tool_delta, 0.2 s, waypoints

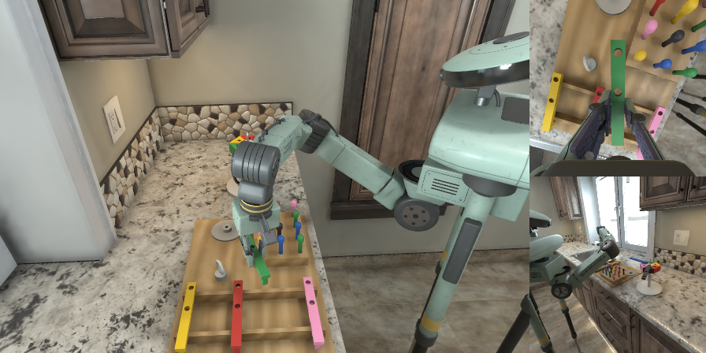R -32 521 530, -5 99 12, 94 0 35, 19. Base. Camera 654, -1 52 85, 100 2 0

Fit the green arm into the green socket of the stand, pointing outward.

R543505486502501481490 B500500500
